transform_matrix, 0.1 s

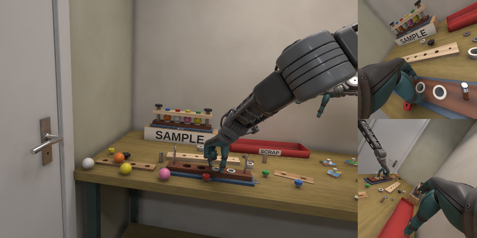R 356 -263 1097, 38 32 -87, 67 55 50, 96, tips 15 -12 123, 21 106 124, 4 106 125, -13 107 122. L 521 251 904, 0 0 -100, -94 33 0, 28, tips 15 -17 124, 15 -77 125, 6 -43 71, -10 -40 63. Base. Camera 85 999 1263, 63 -75 -22, -76 -65 6
right matrix: -0.636 0.674 0.377 0.356 0.772 0.548 0.323 -0.263 0.011 0.496 -0.868 1.097; gripper: 0.096; thumb: 0.015 -0.012 0.123; index: 0.021 0.106 0.124; middle: 0.004 0.106 0.125; ring: -0.013 0.107 0.122
left matrix: -0.331 -0.944 0.000 0.521 -0.944 0.331 -0.004 0.251 0.004 -0.001 -1.000 0.904; gripper: 0.028; thumb: 0.015 -0.017 0.124; index: 0.015 -0.077 0.125; middle: 0.006 -0.043 0.071; ring: -0.010 -0.040 0.063
base: 0.000 0.000 0.000

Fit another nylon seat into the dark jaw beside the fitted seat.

right matrix: -0.636 0.674 0.376 0.355 0.772 0.548 0.323 -0.263 0.011 0.496 -0.868 1.097
left matrix: -0.333 -0.943 -0.003 0.520 -0.943 0.333 0.001 0.251 0.000 0.003 -1.000 0.903; gripper: 0.031; thumb: 0.015 -0.016 0.125; index: 0.014 -0.081 0.125; middle: 0.007 -0.043 0.074; ring: -0.010 -0.041 0.066
